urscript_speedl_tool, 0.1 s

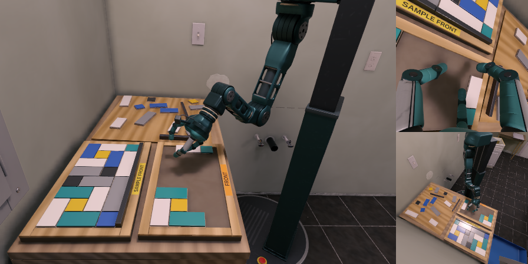R -40 472 734, -56 81 17, 13 -12 98, 67, tips 0 -42 152, 36 21 153, -37 21 153. Base. Camera 565, 3 49 87, 100 -6 0

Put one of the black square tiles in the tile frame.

speedl(in_tool([-0.009, 0.242, 0.027, -0.14, -0.28, 0.35]), a=5)
rq_move(138)
set_thumb([0.000, 0.000, 0.000])
set_index([0.000, 0.000, 0.000])
set_middle([0.000, 0.000, 0.000])
set_base([0.000, 0.000, 0.00])
